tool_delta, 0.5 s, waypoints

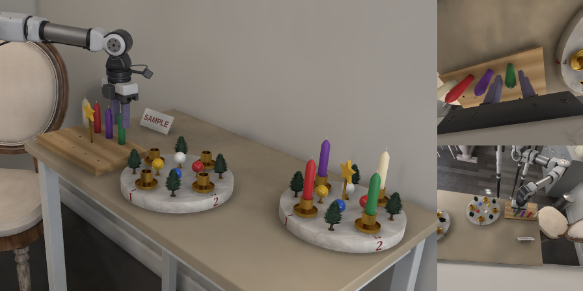R -254 483 1364, 1 100 0, 69 -1 -72, 34. Base. Camera 575, 2 37 93, 100 -5 0

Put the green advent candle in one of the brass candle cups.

R500500500500500500466
